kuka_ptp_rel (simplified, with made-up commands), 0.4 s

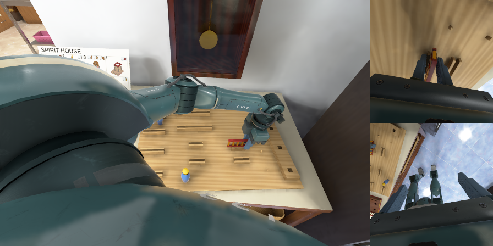R joints 126 44 -98 110 -60 97 -114, 382 -166 454, 0 0 -100, 0 -100 0, 110. L joints 60 24 -78 58 -114 82 -5, 534 201 45, -9 8 -99, -64 -77 0, 22. Torso joints 464. Base. Head 49 49. Camera 81 59 630, 44 50 -75, 75 -66 0

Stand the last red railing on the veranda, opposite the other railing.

L: PTP_REL {A1 -0.11, A2 -0.30, A3 -0.07, A4 -0.62, A5 -0.04, A6 -0.29, A7 -0.24}
L: GRIP(0.2)
